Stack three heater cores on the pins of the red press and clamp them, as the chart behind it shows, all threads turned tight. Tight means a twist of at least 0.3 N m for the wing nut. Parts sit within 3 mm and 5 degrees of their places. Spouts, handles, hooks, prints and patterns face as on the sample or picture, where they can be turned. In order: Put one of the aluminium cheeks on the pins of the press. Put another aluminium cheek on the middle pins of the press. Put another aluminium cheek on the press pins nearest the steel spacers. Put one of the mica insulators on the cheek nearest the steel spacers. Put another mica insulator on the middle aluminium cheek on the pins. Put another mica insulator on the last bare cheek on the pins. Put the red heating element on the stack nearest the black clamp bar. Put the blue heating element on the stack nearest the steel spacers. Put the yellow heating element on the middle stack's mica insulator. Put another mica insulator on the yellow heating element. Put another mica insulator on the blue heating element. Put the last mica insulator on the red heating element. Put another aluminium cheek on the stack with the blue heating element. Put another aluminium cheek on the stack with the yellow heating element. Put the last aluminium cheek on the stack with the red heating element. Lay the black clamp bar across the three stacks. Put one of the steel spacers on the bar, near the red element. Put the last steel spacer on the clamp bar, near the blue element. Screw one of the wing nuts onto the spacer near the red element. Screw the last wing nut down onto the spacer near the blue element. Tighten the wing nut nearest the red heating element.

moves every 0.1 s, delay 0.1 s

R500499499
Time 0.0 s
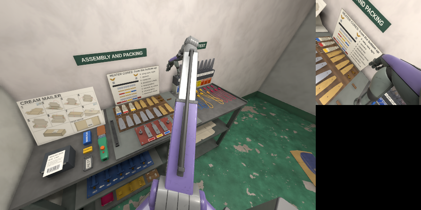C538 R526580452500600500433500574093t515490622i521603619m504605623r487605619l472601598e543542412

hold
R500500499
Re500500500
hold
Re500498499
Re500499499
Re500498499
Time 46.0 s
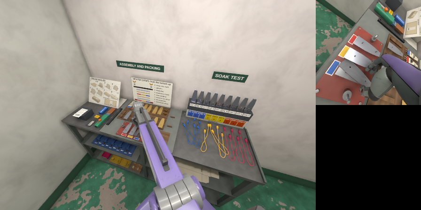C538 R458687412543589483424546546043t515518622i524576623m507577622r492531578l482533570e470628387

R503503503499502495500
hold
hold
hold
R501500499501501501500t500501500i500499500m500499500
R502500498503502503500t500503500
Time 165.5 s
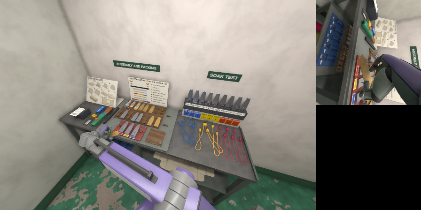C538 R413674379557576530453501588013t517525604i517571605m506535581r492530574l482531566e422631328

R518500547500494500500
R518500547500493500500
R519499547501492500500
R520499547501491500500
R521500546500491500500
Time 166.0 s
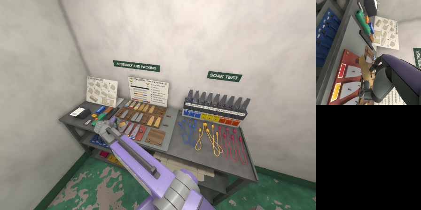C538 R422674402555576535445502583013t517525604i517571605m506535581r492530574l482531566e431631346

R523500544500490500500
R525500543500490500500
R529499541501488500500
R532500538500487500500
R537500534500486500500
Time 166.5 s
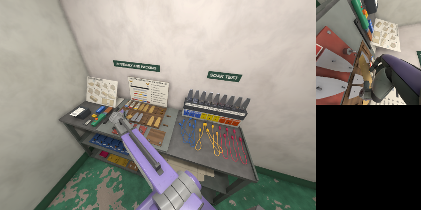C538 R434675426548576544430502571013t517525604i517571605m506535581r492530574l482531566e449631367

R541500529500485500500
R545500523501484500500
R548501517501483500500
R550502513500483500500
R550504511500483500500
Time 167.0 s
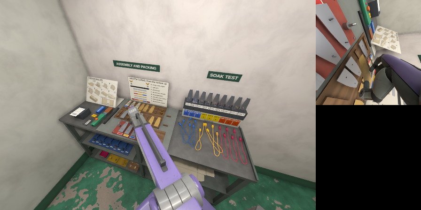C538 R452675437536576554416502554013t517525604i517571605m506535581r492530574l482531566e469631375

R546509509500485500500
R537516506500487499500
R522522503500492499500
R509526501
R502524500
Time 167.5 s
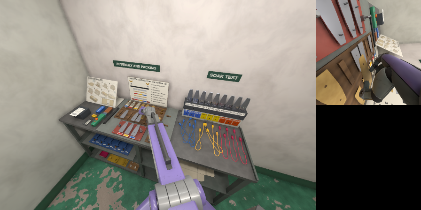C538 R471683441523576561406503533013t517525604i517571605m506535581r492530574l482531566e492639380

R500520500
R500513500
R500507499
R500503499
hold
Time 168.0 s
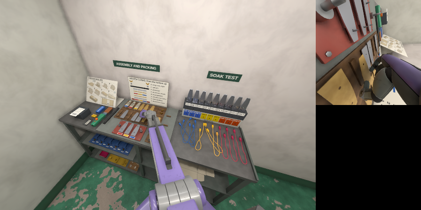C538 R472690441524576561406503533013t517525604i517571605m506535581r492530574l482531566e492644380

hold
hold
R500500499
R500502499
R501504499
R501505500
